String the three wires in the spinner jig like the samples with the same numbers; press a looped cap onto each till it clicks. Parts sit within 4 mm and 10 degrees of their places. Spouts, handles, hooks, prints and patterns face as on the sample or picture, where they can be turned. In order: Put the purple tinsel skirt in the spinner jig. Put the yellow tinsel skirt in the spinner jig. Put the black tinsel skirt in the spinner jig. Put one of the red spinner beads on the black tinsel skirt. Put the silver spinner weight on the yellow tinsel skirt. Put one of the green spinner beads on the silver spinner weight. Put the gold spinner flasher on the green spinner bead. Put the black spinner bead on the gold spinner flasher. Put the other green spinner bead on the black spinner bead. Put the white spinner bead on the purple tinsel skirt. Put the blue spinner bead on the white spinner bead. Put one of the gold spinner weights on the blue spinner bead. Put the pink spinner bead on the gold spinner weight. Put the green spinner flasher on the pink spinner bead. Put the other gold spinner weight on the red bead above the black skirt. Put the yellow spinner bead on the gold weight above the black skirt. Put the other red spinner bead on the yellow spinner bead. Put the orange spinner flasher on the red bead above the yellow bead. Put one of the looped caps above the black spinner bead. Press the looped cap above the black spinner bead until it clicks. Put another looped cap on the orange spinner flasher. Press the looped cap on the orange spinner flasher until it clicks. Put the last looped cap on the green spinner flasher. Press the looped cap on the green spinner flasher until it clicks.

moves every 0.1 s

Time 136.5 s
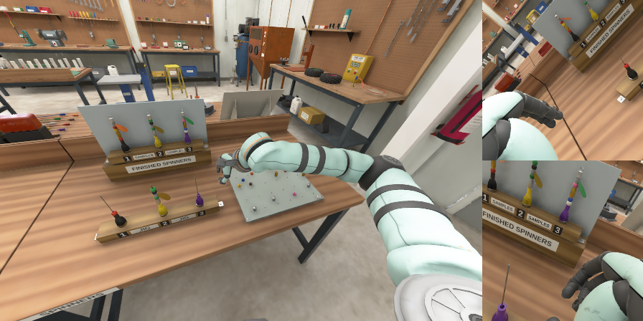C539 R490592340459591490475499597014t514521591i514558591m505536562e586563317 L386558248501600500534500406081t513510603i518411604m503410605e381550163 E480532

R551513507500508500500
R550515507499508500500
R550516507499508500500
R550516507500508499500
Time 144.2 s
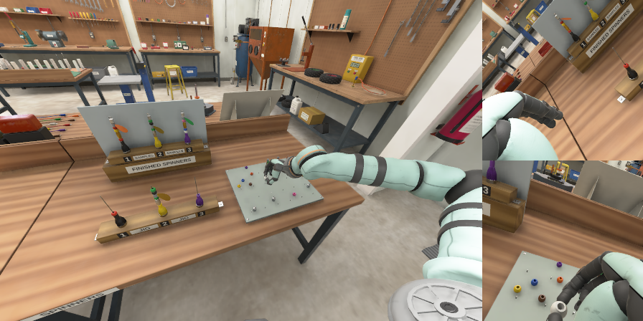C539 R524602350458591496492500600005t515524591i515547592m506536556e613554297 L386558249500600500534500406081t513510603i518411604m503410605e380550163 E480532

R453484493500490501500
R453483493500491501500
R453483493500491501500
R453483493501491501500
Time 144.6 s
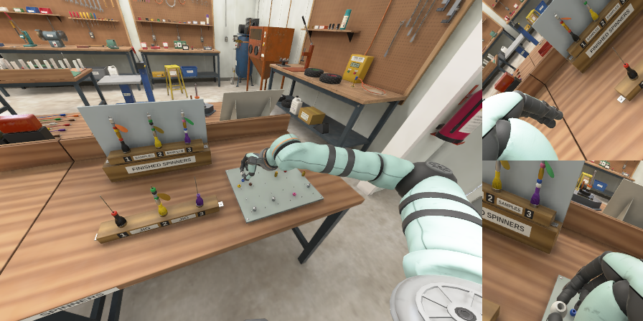C539 R503595347458590489477501597005t515524591i515547592m506536556e599560309 L386558248500600500534500406081t513510603i518411604m503410605e380550163 E480532

R453483493501491500500
R453484493500491500500
R453488493500491501500
R455492493500491501500
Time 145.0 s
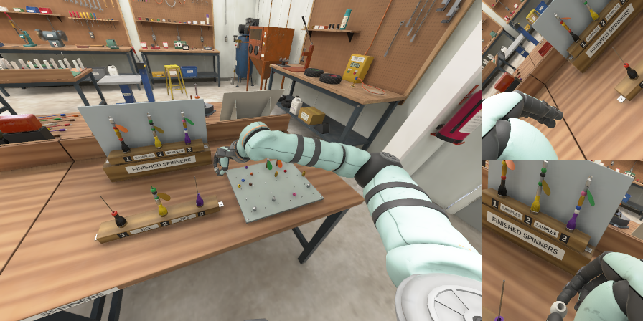C539 R485589344460590485465501594005t515524591i515547592m506536556e581561318 L386558248500600500534500406081t513510603i518411604m503410605e381550163 E480532

R461500494500492501500
R470507495501494501500
R481509496501496501500
R490507498500497501500
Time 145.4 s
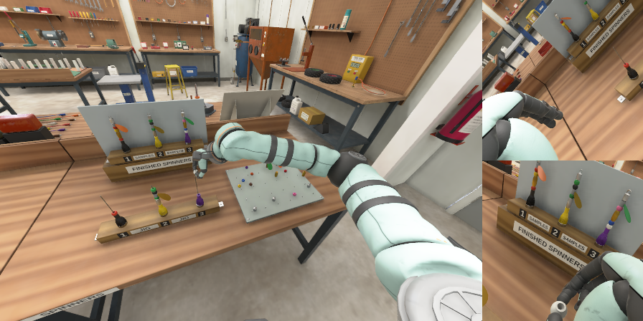C539 R468591341462590480455500589005t515524591i515547592m506536556e569564321 L386558248501600500534500406081t513510603i518411604m503410605e381550163 E480532

R497503499
hold
hold
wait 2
R503499500
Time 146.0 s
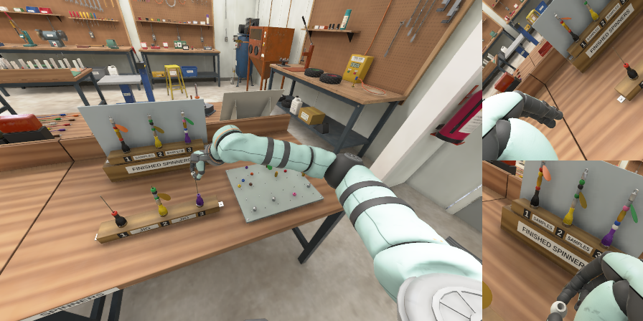C539 R466592341462590480453500588005t515524591i515547592m506536556e568565321 L386558248501600500534500406081t513510603i518411604m503410605e381550163 E480532

hold
hold
hold
R502502499
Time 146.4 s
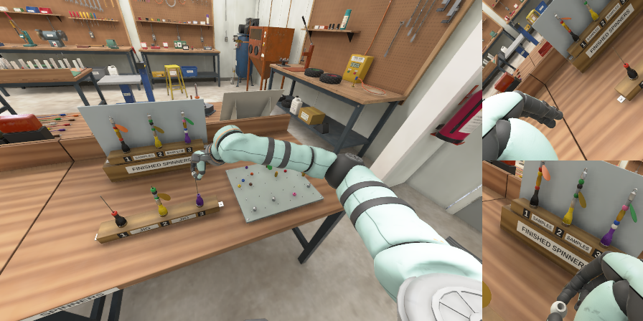C539 R467593341462590480453500588005t515524591i515547592m506536556e568565321 L386558248501600500534500406081t513510603i518411604m503410605e381550163 E480532

R502505499
R502506500
R501506500
R501511499
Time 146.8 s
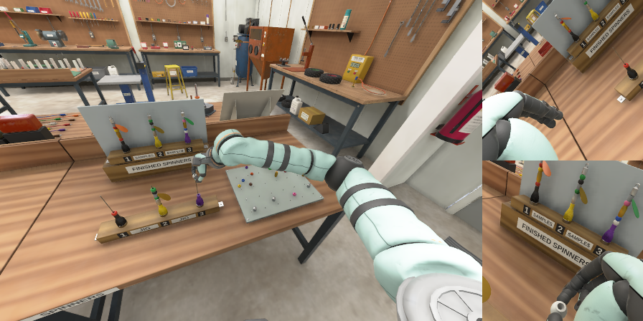C539 R467596342462590480453500588005t515524591i515547592m506536556e569567321 L386558248501600500534500406081t513510603i518411604m503410605e381550163 E480532

R501517499
R501524499
R502530499
R502532499
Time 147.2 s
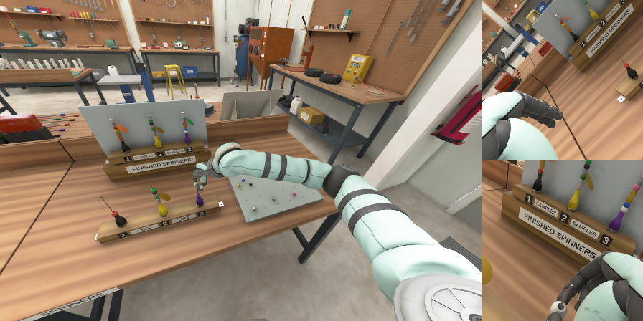C539 R467607341462590480453500588005t515524591i515547592m506536556e569574319 L386558248501600500534500406081t513510603i518411604m503410605e381550163 E480532

R501529499
R501521499
R501513499
hold
